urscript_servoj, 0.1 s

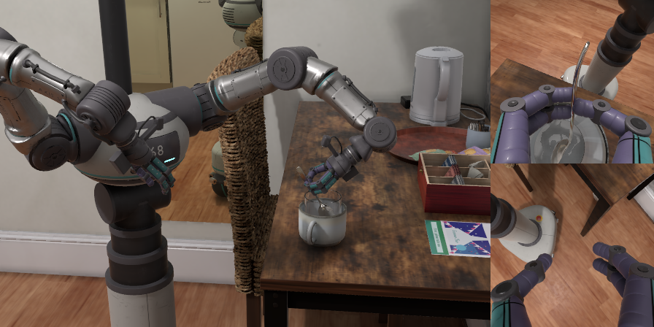R joints 159 29 26 107 -5 -58 6, 300 -101 190, -5 50 -86, 98 19 6, 32, tips 0 -22 97, 8 22 96, -8 22 97. L joints 125 20 -5 68 28 -99 -49, 337 197 114, -41 -71 -57, -89 46 7, 0, tips 0 5 83, 8 -3 86, -8 -3 85. Torso joints 176. Camera 1194 -589 600, -75 56 -35, 61 80 -2
servoj([2.7702, 0.5047, 0.4490, 1.8709, -0.0911, -1.0054, 0.1101]) # right
rq_move(156) # right
set_thumb([0.000, -0.022, 0.097]) # right
set_index([0.008, 0.022, 0.096]) # right
set_middle([-0.008, 0.022, 0.097]) # right
servoj([2.1870, 0.3429, -0.0881, 1.1912, 0.4885, -1.7224, -0.8484]) # left
rq_move(255) # left
set_thumb([0.000, 0.005, 0.083]) # left
set_index([0.008, -0.003, 0.086]) # left
set_middle([-0.008, -0.003, 0.085]) # left
set_torso([0.176])

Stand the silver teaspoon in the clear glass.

rq_move(155) # right
set_middle([-0.008, 0.021, 0.097]) # right
servoj([2.1662, 0.3453, -0.0839, 1.1908, 0.4863, -1.7048, -0.8602]) # left
set_thumb([0.000, -0.005, 0.072]) # left
set_index([0.008, 0.004, 0.081]) # left
set_middle([-0.008, 0.004, 0.081]) # left
